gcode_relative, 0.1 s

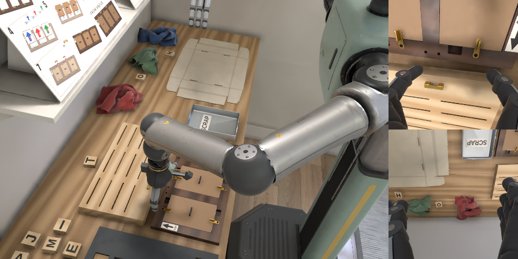R 530 -279 408, 0 0 -100, 0 100 0, 126, tips 0 -75 145, 23 74 147, 0 74 147, -23 74 147. L 551 252 64, -1 -13 -99, 7 99 -13, 91, tips 0 58 145, 23 -102 129, 0 -51 147, -23 -102 129. Base. Camera 414 912 963, 6 -73 -68, -99 -15 8

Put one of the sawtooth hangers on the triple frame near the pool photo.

T2 G91 G1 X2.5 Y-2.9 Z-0.5 A0.4 B-0.3 C0.3 S75.5
T2 M100 (thumb) 0.0 -2.1 0.3
T2 M100 (middle) 0.0 3.3 -3.4
